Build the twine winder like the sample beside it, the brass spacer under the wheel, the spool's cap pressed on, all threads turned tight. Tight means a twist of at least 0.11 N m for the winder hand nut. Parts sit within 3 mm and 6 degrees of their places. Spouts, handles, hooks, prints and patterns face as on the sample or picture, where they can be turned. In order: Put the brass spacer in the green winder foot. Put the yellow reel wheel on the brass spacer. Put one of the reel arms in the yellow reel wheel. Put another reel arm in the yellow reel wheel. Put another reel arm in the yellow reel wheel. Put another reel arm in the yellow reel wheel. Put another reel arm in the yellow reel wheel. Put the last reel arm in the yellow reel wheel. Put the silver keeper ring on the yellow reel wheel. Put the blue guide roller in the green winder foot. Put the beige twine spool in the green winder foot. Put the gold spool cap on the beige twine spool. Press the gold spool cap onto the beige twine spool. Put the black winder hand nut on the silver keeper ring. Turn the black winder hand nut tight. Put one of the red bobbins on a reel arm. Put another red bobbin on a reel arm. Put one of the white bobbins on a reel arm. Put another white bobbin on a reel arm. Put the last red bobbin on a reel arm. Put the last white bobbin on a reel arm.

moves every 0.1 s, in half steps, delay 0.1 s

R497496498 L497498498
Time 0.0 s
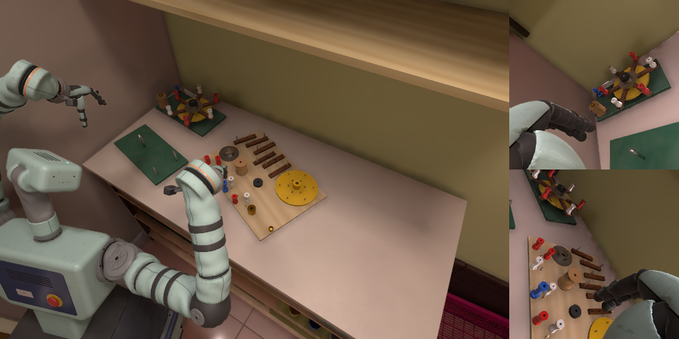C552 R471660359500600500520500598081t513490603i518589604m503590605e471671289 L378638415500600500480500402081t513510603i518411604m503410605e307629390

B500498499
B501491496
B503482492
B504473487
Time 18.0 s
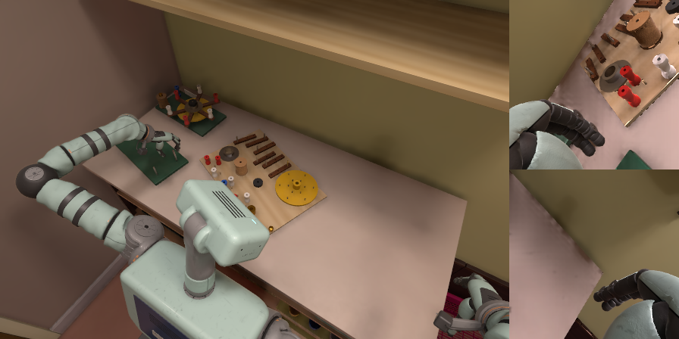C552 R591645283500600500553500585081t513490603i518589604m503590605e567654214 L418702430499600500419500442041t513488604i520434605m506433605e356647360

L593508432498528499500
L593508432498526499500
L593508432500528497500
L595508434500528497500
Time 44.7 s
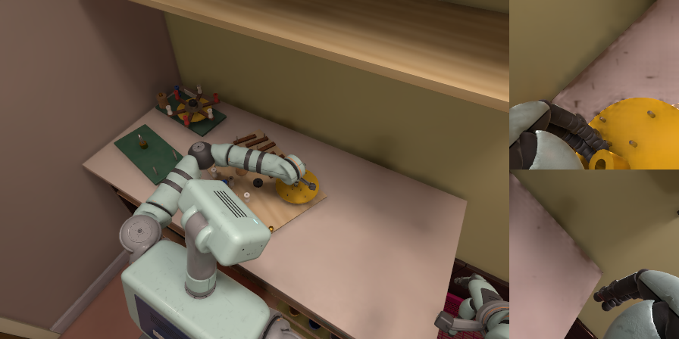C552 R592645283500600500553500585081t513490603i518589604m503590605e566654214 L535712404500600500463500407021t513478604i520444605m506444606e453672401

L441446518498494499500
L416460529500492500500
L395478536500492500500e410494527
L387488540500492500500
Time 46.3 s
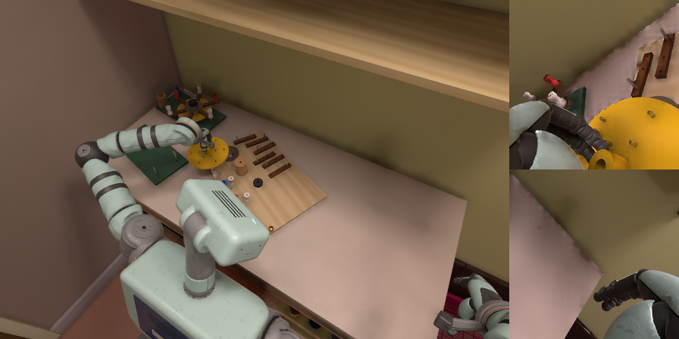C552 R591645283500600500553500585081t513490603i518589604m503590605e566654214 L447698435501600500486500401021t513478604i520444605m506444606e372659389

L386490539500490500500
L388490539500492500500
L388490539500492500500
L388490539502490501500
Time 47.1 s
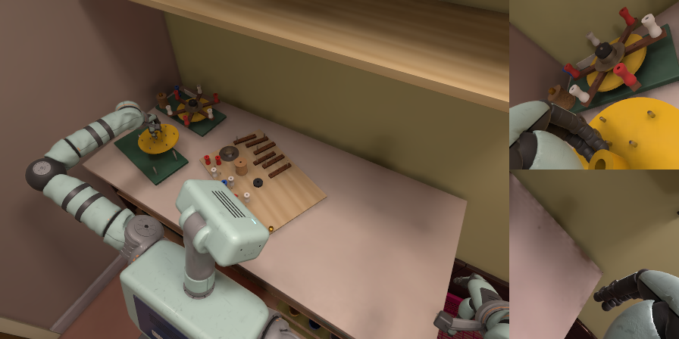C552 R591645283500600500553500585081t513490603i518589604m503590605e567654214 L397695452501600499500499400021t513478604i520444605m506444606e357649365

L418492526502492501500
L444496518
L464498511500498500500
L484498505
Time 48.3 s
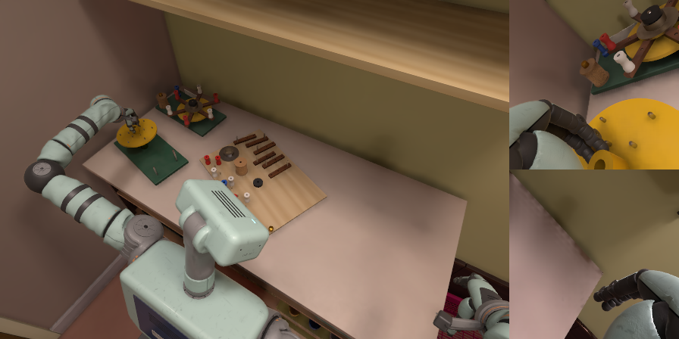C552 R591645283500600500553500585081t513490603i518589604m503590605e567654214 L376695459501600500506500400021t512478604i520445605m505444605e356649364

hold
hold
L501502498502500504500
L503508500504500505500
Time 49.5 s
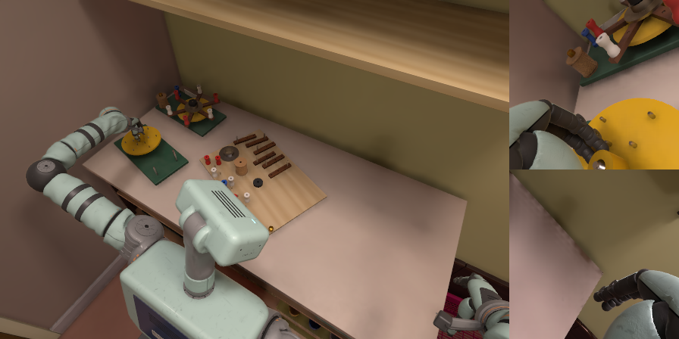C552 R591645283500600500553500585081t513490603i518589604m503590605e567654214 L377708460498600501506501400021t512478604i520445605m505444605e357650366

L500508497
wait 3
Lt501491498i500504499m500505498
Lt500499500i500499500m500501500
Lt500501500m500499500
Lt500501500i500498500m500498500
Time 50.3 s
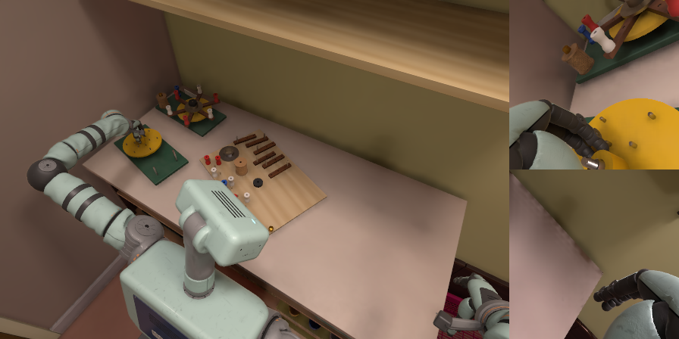C552 R591645283500600500553500585081t513490603i518589604m503590605e567654214 L377710459498600501506501400024t512480604i520443605m505442606e357650366

Lt500502500i500498500m500498500
Lt500503500i500497500m500497500
Lt500508500i500493500m500492500
Lt501506500m500493499
Li500495500
Lm501499500
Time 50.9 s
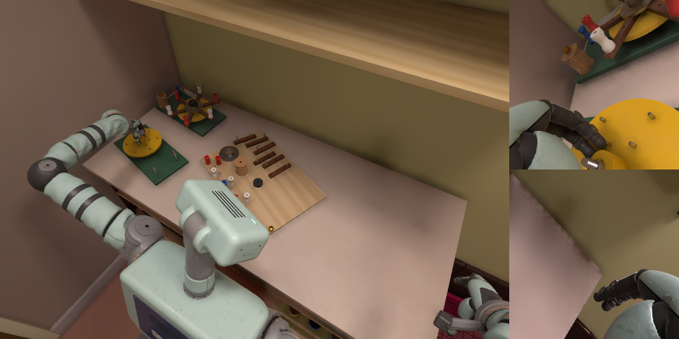C552 R591645283500600500553500585081t513490603i518589604m503590605e567654214 L377710459498600501506501400038t512486605i520436605m505435605e357650366

hold
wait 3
L501490498500498500500
L507474498
L530468497500498500500
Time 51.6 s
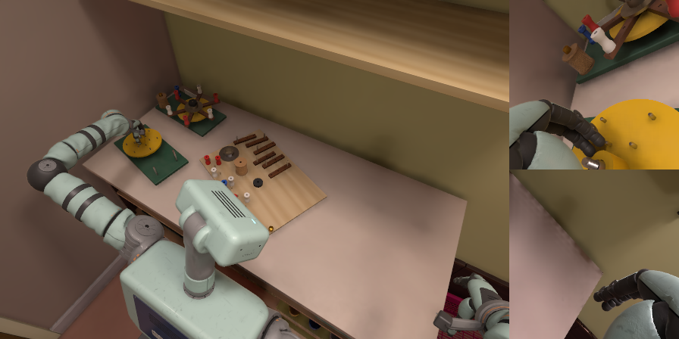C552 R591645283500600500553500585081t513490603i518589604m503590605e567654214 L377710459498600501506501400040t512487604i520435605m506434606e357650366

L563474500500494500500
L590486500500490500500
L608498499500490500500
L616504499500490500500
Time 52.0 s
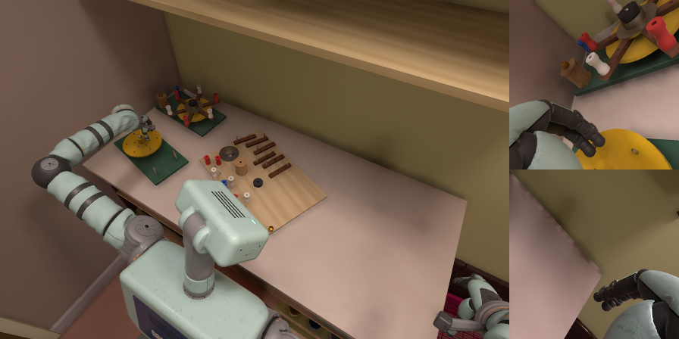C552 R591645283500600500553500585081t513490603i518589604m503590605e567654214 L390705460498600501511501401040t512487604i520435605m506434606e359651370

L617504500500488500500
L618504499501488498500
L618506499501490498500e562536571
L616506499500490497500e573536572
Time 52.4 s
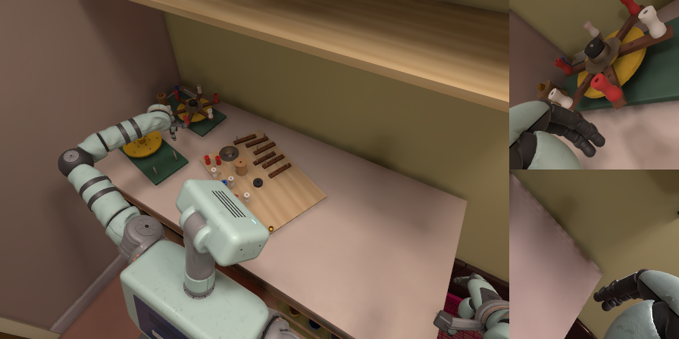C552 R591645283500600500553500585081t513490603i518589604m503590605e567654214 L413706460498600501518501402040t512487604i520435605m506434606e367660385

L616502499498488499500e583532570
L616506499500488500500
L618506499501490498500
L617504498501490498500
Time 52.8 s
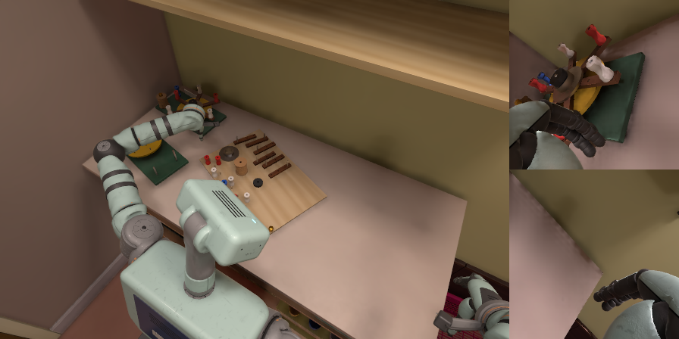C552 R591645283500600500553500585081t513490603i518589604m503590605e566654214 L443708461498600500528500404040t512487604i520435605m506434606e385666400

L616504499501488498500
L616506499501488498500
L616506499501490498500
L607504498501490498500
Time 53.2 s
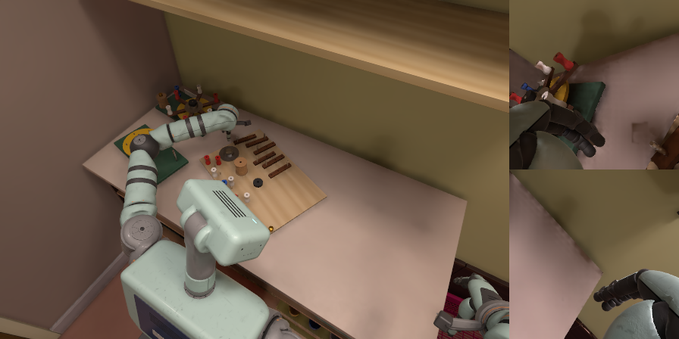C552 R592645283500600500553500585081t513490603i518589604m503590605e566654214 L470710462499600500536500407040t512487604i520435605m506434606e410670408

L594504498501490498500
L570504500501494498500
L546502499501496498500
L523500500
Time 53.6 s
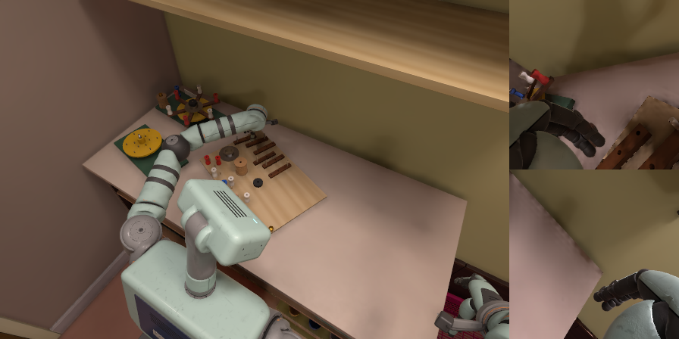C552 R592646283500600500553500585081t513490603i518589604m503590605e566654214 L491711462499600500543500410040t512487604i520435605m506434606e433672408

hold
hold
L497498498500500500500
hold
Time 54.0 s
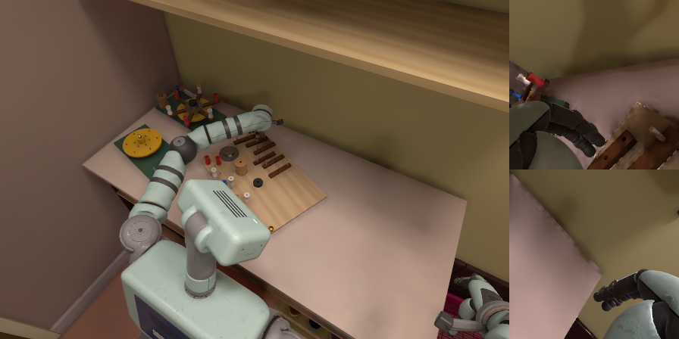C552 R592645283500600500553500585081t513490603i518589604m503590605e566654214 L494711462500600500544500410040t512487604i520435605m506434606e437672407

hold
hold
L496498499
L493498500
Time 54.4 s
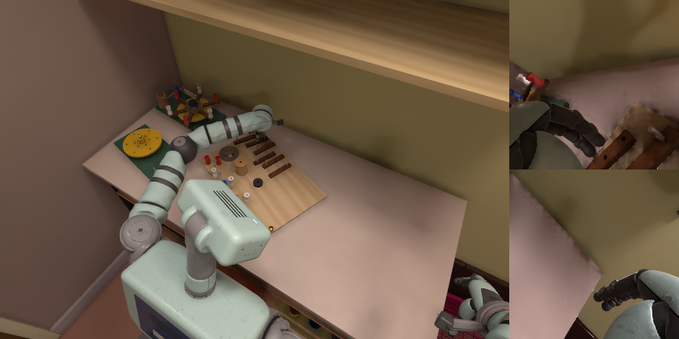C552 R592645283500600500553500585081t513490603i518589604m503590605e566654214 L495711462499600500544500410040t512487604i520435605m506434606e437672407

hold
hold
hold
L497510500t500494500i500505500m500506500
L498524499
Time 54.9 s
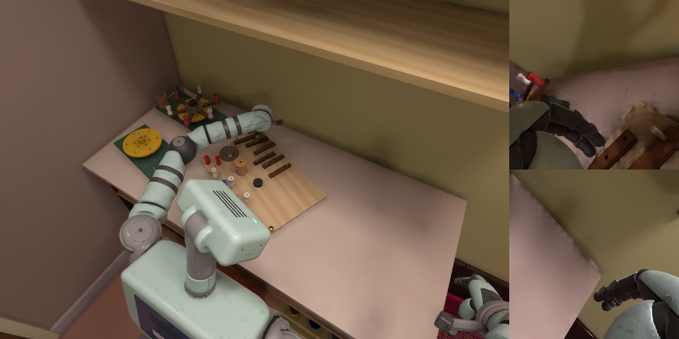C552 R592645283500600500553500585081t513490603i518589604m503590605e566654214 L494712462499600500544500410040t512487604i520435605m506434606e437672407

L498536499m500506500
L497542498i500501500m500502499
L497536498t501492499i500504500m500504499
L496524499t500499500i500501500m500501500
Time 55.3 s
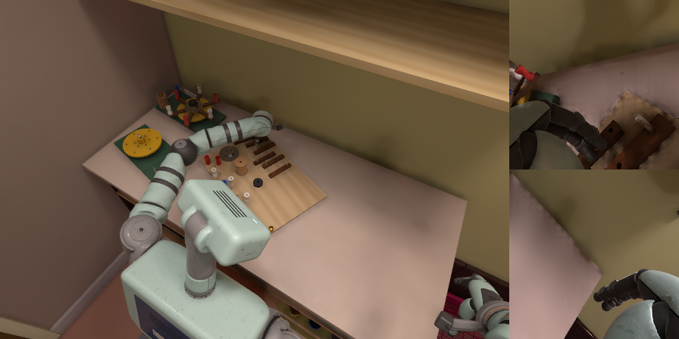C552 R592645283500600500553500585081t513490603i518589604m503590605e566654214 L494720462499600500544500410029t513481605i520439605m506441605e437676407

L496510499t500493498i500504499m500504499
Lt500503500i500499500m500499500
L498498499i500499500m500498500
L498498499t500504501
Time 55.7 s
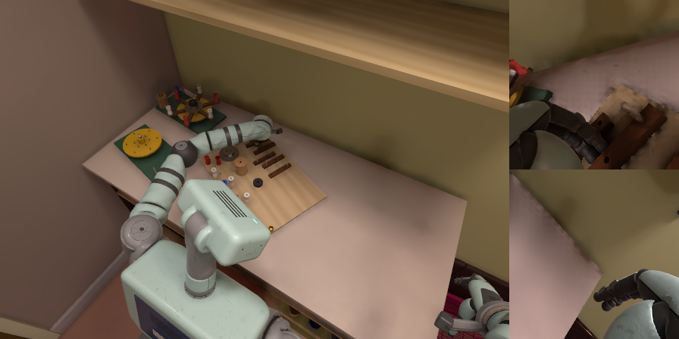C552 R592645283500600500553500585081t513490603i518589604m503590605e566654214 L494723462499600500544500410021t513476603i520442605m506444604e437678407

hold
Lm500499501
Lt500497500i500503500m500504500
Lt500495500i500504500
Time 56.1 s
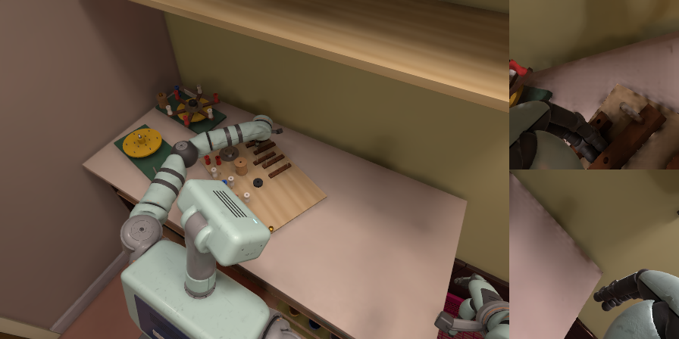C552 R592645283500600500553500585081t513490603i518589604m503590605e566654214 L494723462499600500544500410026t513480604i520441605m506441605e437678407

Lm500505500
Lt500496500i500504500m500505500
Lt500496500i500504500m500505500
Lt500496500i500504500m500505500
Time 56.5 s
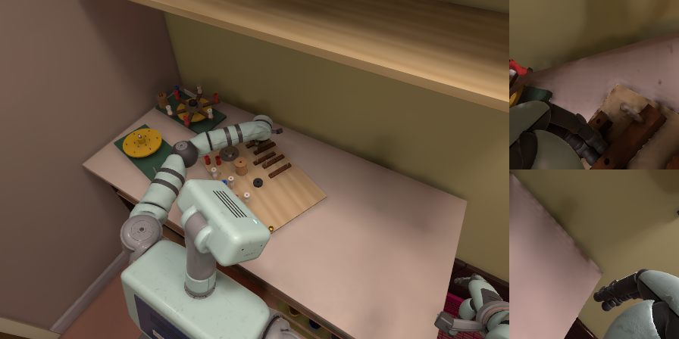C552 R592645283500600500553500585081t513490603i518589604m503590605e566654214 L494723462499600500544500410018t513476604i520445605m506446605e437678407

Lt500501500i500504500m499500500
Lt500498499i499500500m500501499
Lt500493498i499501499m500503498
Lt501488497i499503499m500506498
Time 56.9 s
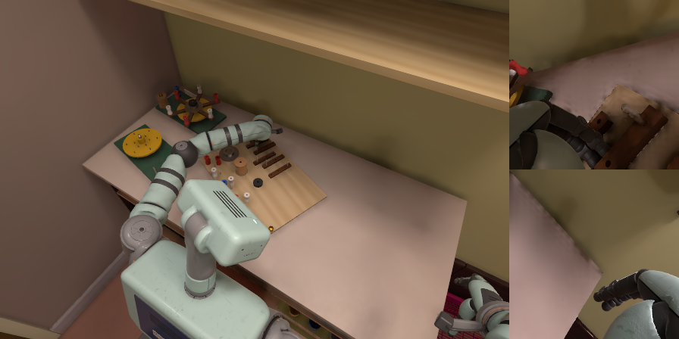C552 R592645283500600500553500585081t513490603i518589604m503590605e566654214 L494723462499600500544500410015t513476605i520448605m505448606e437678407

Lt501487496i500505498
hold
Lm499506498
hold
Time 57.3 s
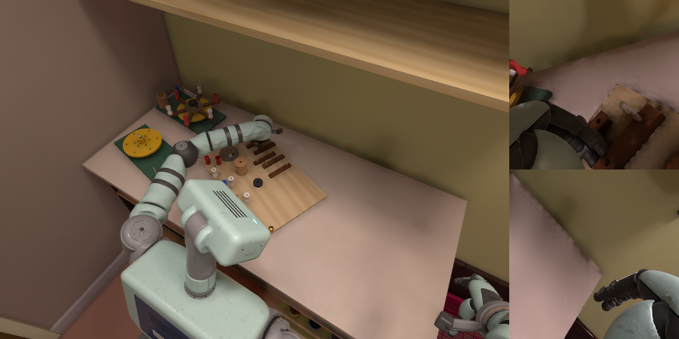C552 R592645283500600500553500585081t513490603i518589604m503590605e566654214 L494723462499600500544500410013t513473604i520448605m506449605e437678407

Li499505499
hold
hold
hold
hold
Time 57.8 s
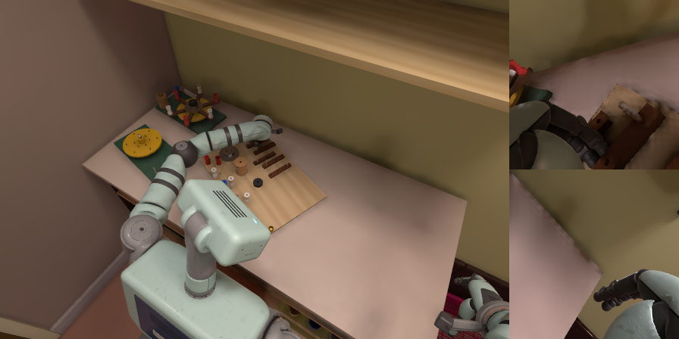C552 R592645283500600500553500585081t513490603i518589604m503590605e566654214 L494723462499600500544500410013t513473604i520448605m505449605e437678407

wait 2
L496494499
L496488499
L496474499
L488458499
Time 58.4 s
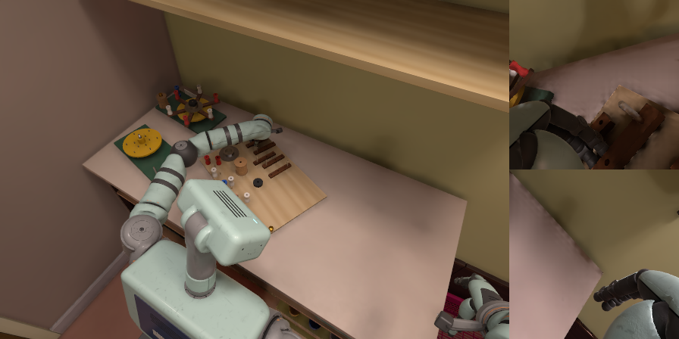C552 R592645283500600500553500585081t513490603i518589604m503590605e566654214 L494722462499600500544500410013t513473604i520447605m505449605e437678407

L470446497t500489497i499506498
L444446498500502497500
L414462501498504499500
L393478502500506500500
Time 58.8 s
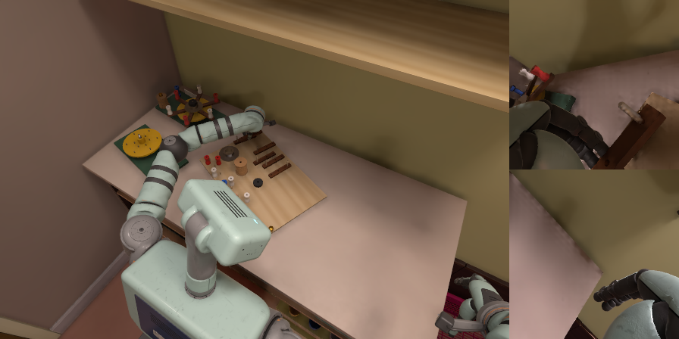C552 R592645283499600500553500585081t513490603i518589604m503590605e566654214 L486711462501600500543500410013t513474604i520448605m505449605e429673408

L386486502500506500500e392486497
L384490501499506502500
L384490501499506502500
L384490501497506500500
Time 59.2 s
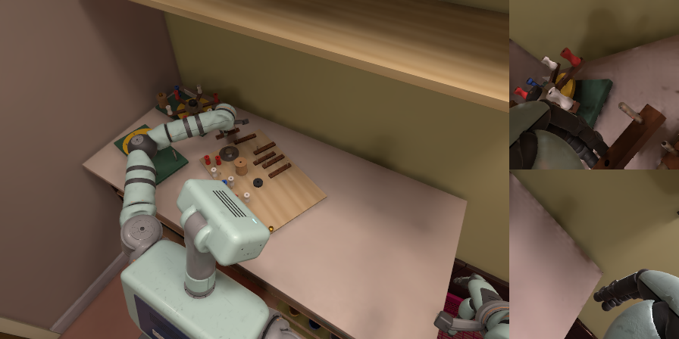C552 R591645283500600500553500585081t513490603i518589604m503590605e566654214 L461709462500600501538501408013t513474604i520448605m505449605e405669407

L384490501497504500500
L384490501500504500500
L386490502500506500500
L386490502499506502500
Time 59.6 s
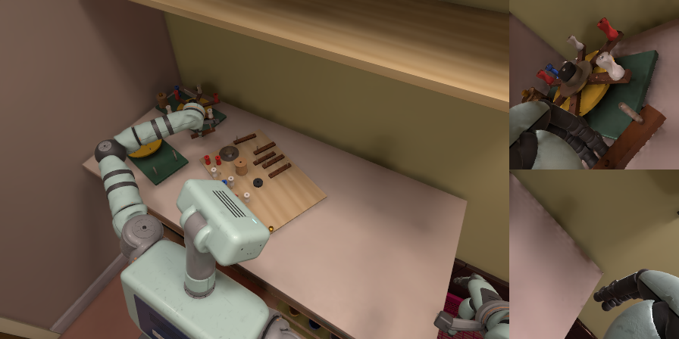C552 R591645283500600500553500585081t513490603i518589604m503590605e566654214 L435707462500600501534500406013t513474604i520448605m505449605e383666399

L386490502499506502500
L386488502500504500500
L387488500500504500500
L394492501500506500500
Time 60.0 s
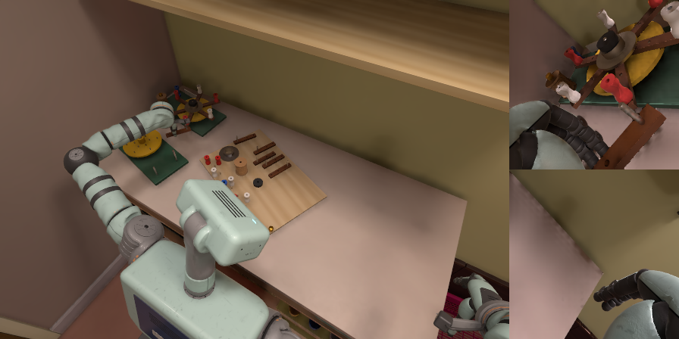C552 R591645283500600500553500585081t513490603i518589604m503590605e566654214 L410705463500600500530500405013t513474604i520448605m505449605e368660386

L407498500
L428506499500502500500
L458512499
L480514500
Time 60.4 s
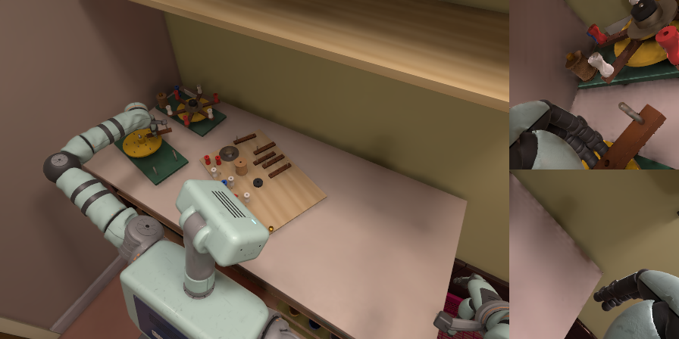C552 R591645283500600500553500585081t513490603i518589604m503590605e567654214 L392706463500600500527500404013t513474604i520448605m505449605e361654376

hold
L497500498
hold
L500496497500502500500t500489497m500507497
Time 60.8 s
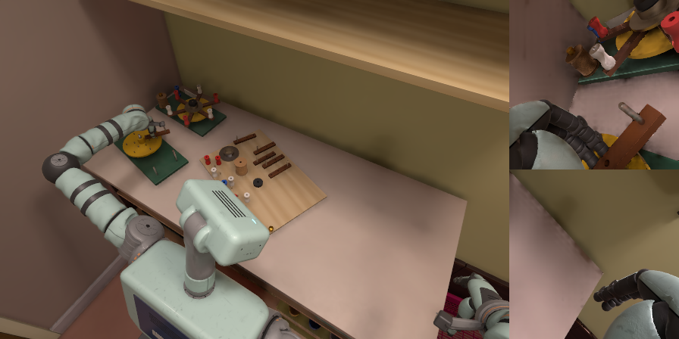C552 R591645284500600500553500585081t513490603i518589604m503590605e567654214 L390708463500600500527500404013t513474604i520448605m505449605e361654375

hold
hold
hold
hold
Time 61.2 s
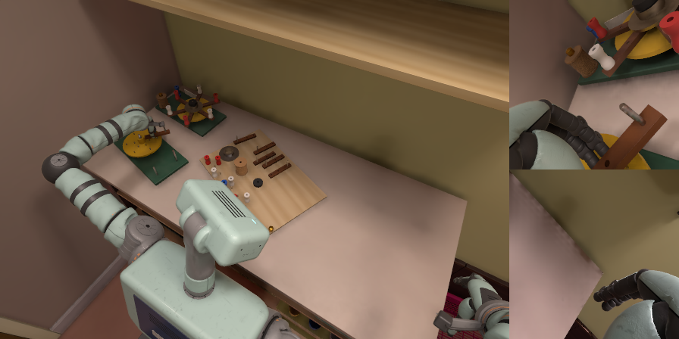C552 R591645283500600500553500585081t513490603i518589604m503590605e567654214 L390708463500600500527500404013t512474604i520448605m505449605e361654375

L502498497
L504498498
L501496498
hold
hold
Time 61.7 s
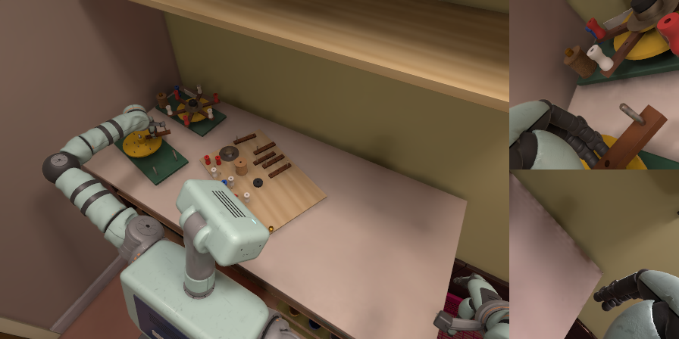C552 R591645283500600500553500585081t513490603i518589604m503590605e567654214 L391708463500600500527500404013t512474604i520448605m505449605e361654375

L500500500502502501500
L499502502503506502500
L499506502502506501500
L499508502502506501500
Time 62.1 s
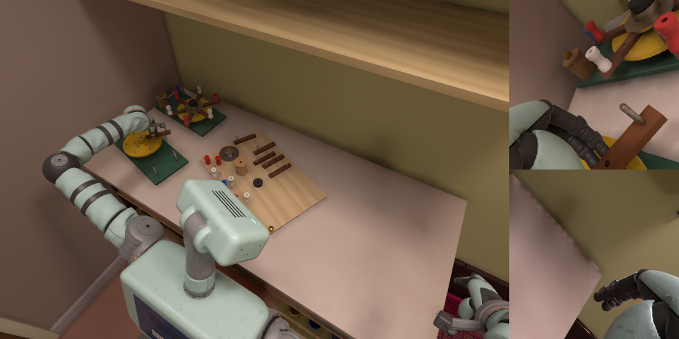C552 R591645283500600500553500585081t513490603i518589604m503590605e567654214 L391709463499600501524501403013t512474604i520448605m505449605e361654375

L498508499
L498508499
L498508499
L500508497
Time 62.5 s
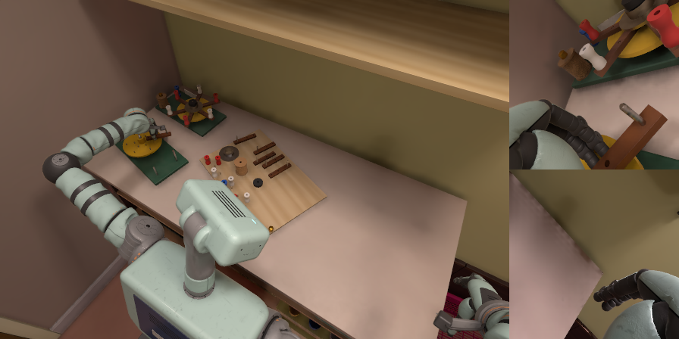C552 R591645283500600500553500585081t513490603i518589604m503590605e567654214 L391712464499600502522502402013t512474604i520448605m505449605e361654375

L500504497
hold
hold
Lt501491498i500503499m500505498
Lt500497499i500501499m500502499
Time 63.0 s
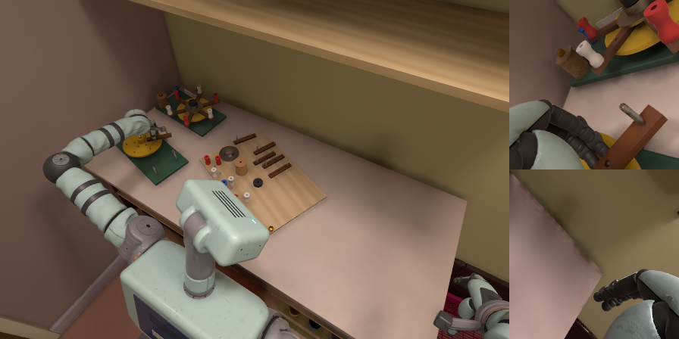C552 R591645283500600500553500585081t513490603i518589604m503590605e567654214 L391713464499600502522502402013t512474604i520448605m505449605e361654375

Lt500501500i500499500m500499500
Lt500501500i500499500m500499500
Lt500502500i500498500m500498500
Lt500502500i500497500m500497500
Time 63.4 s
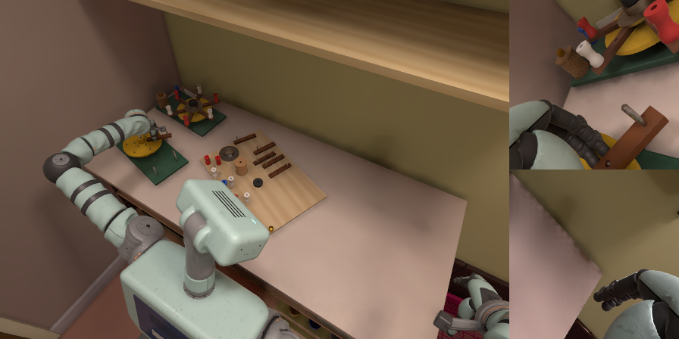C552 R591645283500600500553500585081t513490603i518589604m503590605e567654214 L391713464499600502522502402016t512476605i520447605m505448605e361654375

Lt500505500i500495500m500494500
Lt500504500
hold
hold
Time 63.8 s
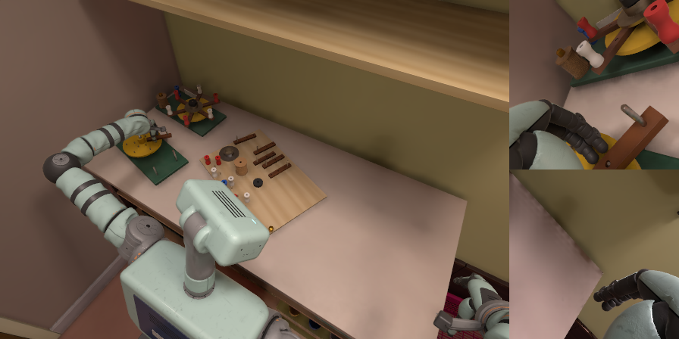C552 R591645283500600500553500585081t513490603i518589604m503590605e567654214 L391713464499600502522502402026t512480605i520442605m506442605e361654375

Li500499501
hold
L498494499
L501480498
L505464496
L523448492500498500500
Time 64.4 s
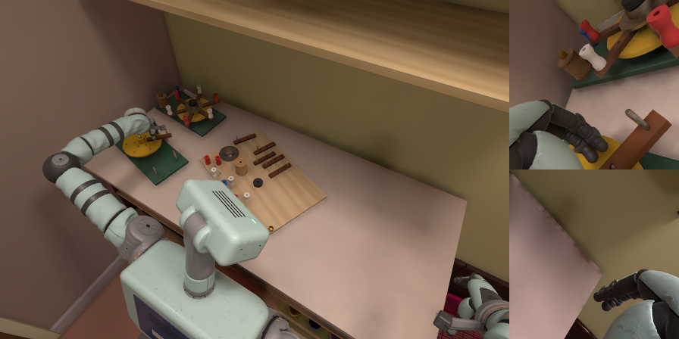C552 R591645283500600500553500585081t513490603i518589604m503590605e567654214 L391710464499600502522502402027t512481604i520441606m506441606e361654375

L546440489500496500500
L576458482500492500500
L602480477498490499500
L611492476498490499500
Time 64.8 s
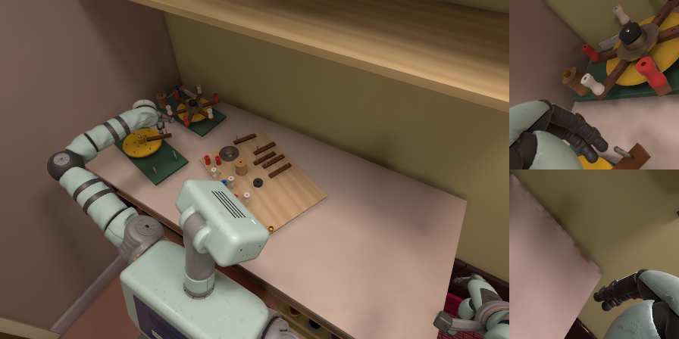C552 R591645283500600500553500585081t513490603i518589604m503590605e567654214 L404701461499600502526502404027t512481604i520441606m506441606e362655378

L614496475500492500500e552526561
L614498475500490500500e560526563
L615496474500490500500e572528564
L615498474498490499500e583524562
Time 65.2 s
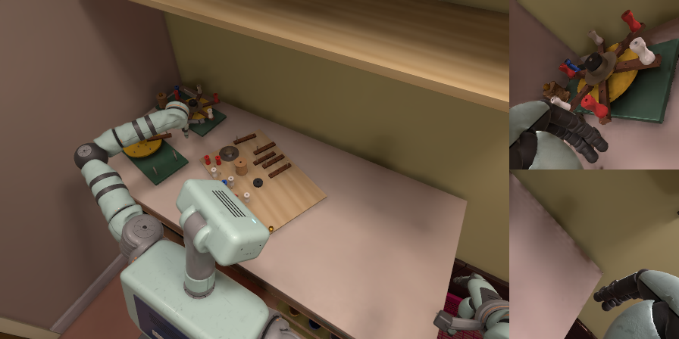C552 R591645283500600500553500585081t513490603i518589604m503590605e567654214 L430701456499600501534501406027t512481604i520441606m506441606e373661391

L615498474498490499500e592512554
L613498472500490500500
L613498472500490500500
L614498475501490498500
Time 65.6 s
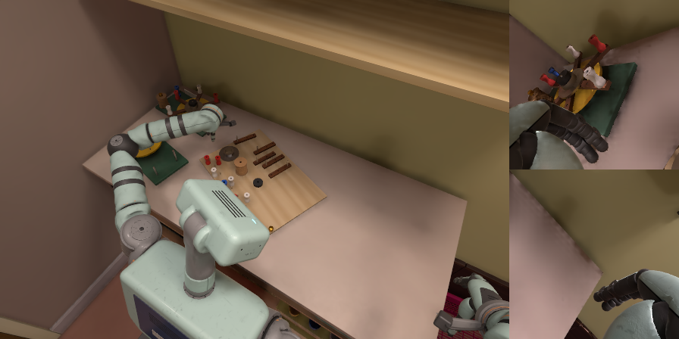C552 R591645283500600500553500585081t513490603i518589604m503590605e566654214 L456701451499600500541501409027t512481604i520441606m506441606e392664403

L614496475501490498500
L612496474501490498500
L613498472500490497500
L612498474498490499500e621484486
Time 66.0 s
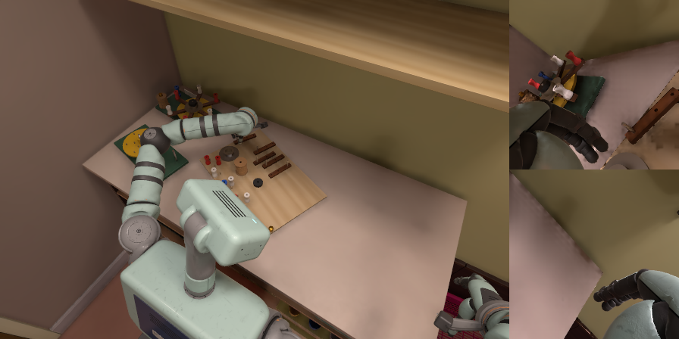C552 R592645283500600500553500585081t513490603i518589604m503590605e566654214 L482701446499600501548501412027t512481604i520441606m506441606e417662408

L612498474500492500500
L609502474501492498500
L602510477502492497500
L578532483502494497500
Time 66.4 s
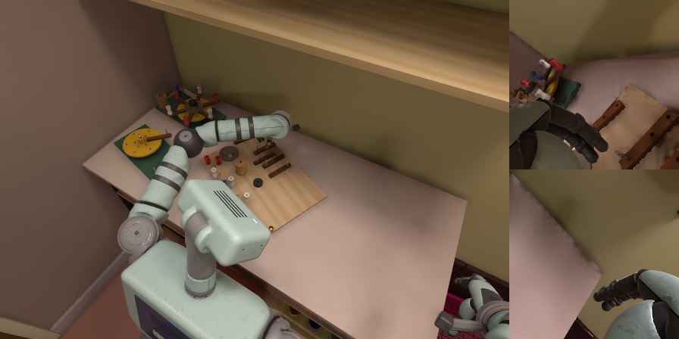C552 R592645283500600500553500585081t513490603i518589604m503590605e566654214 L508702441499600500554501416027t512481604i520441606m506441606e445660403

L548550489500496497500
L521548496
L503534500
L497516498501500498500
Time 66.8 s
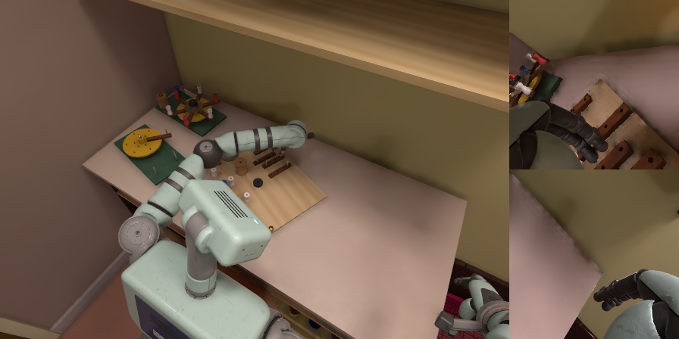C552 R592645283500600500553500585081t513490603i518589604m503590605e566654214 L518711439499600500557500418027t512481604i520441606m506441606e459666397

hold
hold
hold
hold
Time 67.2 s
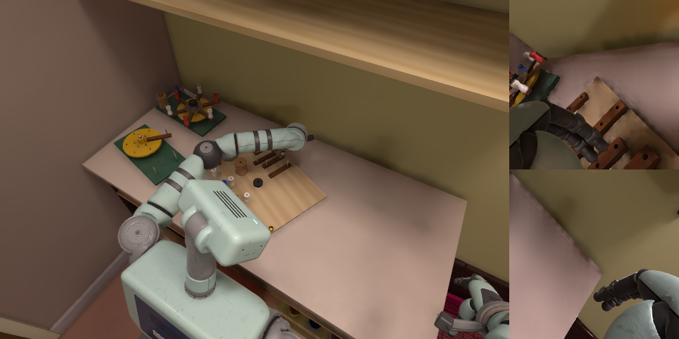C552 R592645283500600500553500585081t513490603i518589604m503590605e566654214 L518713439500600500557500418027t512481604i520441606m506441606e459667397

hold
L493496500
L493496500
hold
hold
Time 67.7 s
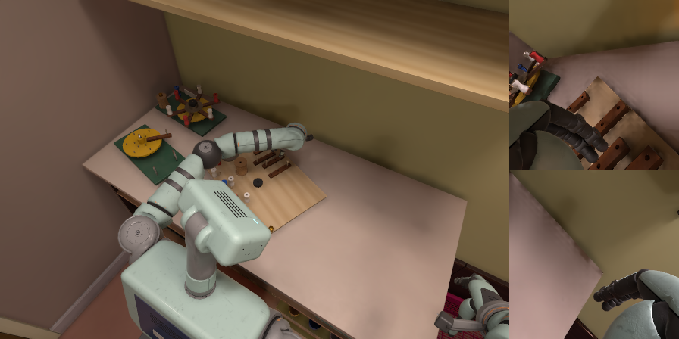C552 R592645283500600500553500585081t513490603i518589604m503590605e566654214 L518713439500600500557500418027t512481604i520441606m506441606e459667398

hold
Le509480492
Le512462487
Le512462484
Le515468484
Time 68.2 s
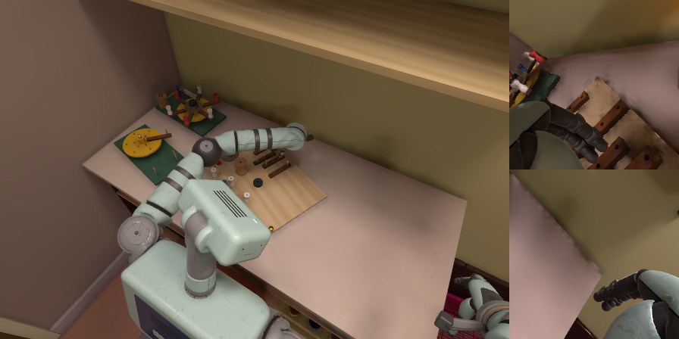C552 R592645283500600500553500585081t513490603i518589604m503590605e566654214 L518713439500600500557500418027t512481604i520441606m506441606e459662396

Le516466479
hold
Le509494492
hold
